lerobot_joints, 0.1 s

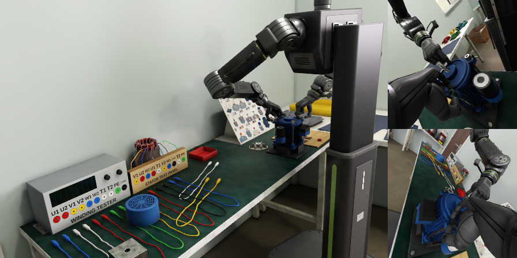R joints 16 65 -81 135 11 -32 21, 218 -106 167, 4 9 -100, 39 92 10, 9, tips 17 24 90, 17 54 92, 5 37 53, -8 35 48, -18 34 43. L joints 46 38 -89 110 81 -47 -52, 292 8 167, -4 -8 -100, 38 92 -9, 9, tips 16 -23 90, 15 -53 91, 6 -38 53, -8 -34 49, -19 -34 43. Torso joints 870. Base. Camera -779 1151 627, 81 -50 -29, -55 -83 -8
{"right_j1.pos": 15.7, "right_j2.pos": 65.4, "right_j3.pos": -80.9, "right_j4.pos": 135.5, "right_j5.pos": 10.7, "right_j6.pos": -31.9, "right_j7.pos": 20.6, "right_grip.pos": 11, "right_thumb_x.pos": 16.5, "right_thumb_y.pos": 24.4, "right_thumb_z.pos": 89.6, "right_index_x.pos": 17.4, "right_index_y.pos": 53.8, "right_index_z.pos": 92.2, "right_middle_x.pos": 5.0, "right_middle_y.pos": 37.4, "right_middle_z.pos": 53.2, "right_ring_x.pos": -7.7, "right_ring_y.pos": 35.0, "right_ring_z.pos": 47.6, "right_little_x.pos": -18.4, "right_little_y.pos": 33.9, "right_little_z.pos": 42.8, "left_j1.pos": 46.3, "left_j2.pos": 38.0, "left_j3.pos": -89.1, "left_j4.pos": 110.2, "left_j5.pos": 80.8, "left_j6.pos": -47.4, "left_j7.pos": -51.9, "left_grip.pos": 11, "left_thumb_x.pos": 15.5, "left_thumb_y.pos": -23.4, "left_thumb_z.pos": 90.1, "left_index_x.pos": 14.9, "left_index_y.pos": -52.6, "left_index_z.pos": 91.3, "left_middle_x.pos": 5.7, "left_middle_y.pos": -37.6, "left_middle_z.pos": 53.4, "left_ring_x.pos": -8.0, "left_ring_y.pos": -33.9, "left_ring_z.pos": 48.5, "left_little_x.pos": -18.6, "left_little_y.pos": -34.3, "left_little_z.pos": 43.4, "t1.pos": 870.3, "forward.pos": 0.0, "left.pos": 0.0, "turn_left.pos": 0.0}

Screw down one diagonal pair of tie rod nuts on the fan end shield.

{"right_j1.pos": 50.5, "right_j2.pos": 61.9, "right_j3.pos": -108.3, "right_j4.pos": 129.0, "right_j5.pos": 61.4, "right_j6.pos": -25.2, "right_j7.pos": -32.2, "right_grip.pos": 12, "right_thumb_x.pos": 16.6, "right_thumb_y.pos": 23.6, "right_thumb_z.pos": 90.0, "right_index_x.pos": 17.4, "right_index_y.pos": 55.2, "right_index_z.pos": 92.4, "right_middle_x.pos": 5.0, "right_middle_y.pos": 37.4, "right_middle_z.pos": 53.1, "right_ring_x.pos": -7.7, "right_ring_y.pos": 35.0, "right_ring_z.pos": 47.5, "right_little_x.pos": -18.3, "right_little_y.pos": 33.8, "right_little_z.pos": 42.8, "left_j1.pos": 32.4, "left_j2.pos": 43.1, "left_j3.pos": -80.9, "left_j4.pos": 120.6, "left_j5.pos": 43.8, "left_j6.pos": -41.8, "left_j7.pos": -8.2, "left_grip.pos": 13, "left_thumb_x.pos": 15.6, "left_thumb_y.pos": -23.6, "left_thumb_z.pos": 89.9, "left_index_x.pos": 14.0, "left_index_y.pos": -56.0, "left_index_z.pos": 92.3, "left_middle_x.pos": 5.7, "left_middle_y.pos": -37.7, "left_middle_z.pos": 53.2, "left_ring_x.pos": -8.1, "left_ring_y.pos": -33.9, "left_ring_z.pos": 48.6, "left_little_x.pos": -18.4, "left_little_y.pos": -34.2, "left_little_z.pos": 43.5, "t1.pos": 870.0, "forward.pos": -0.2, "left.pos": 0.2, "turn_left.pos": 0.0}
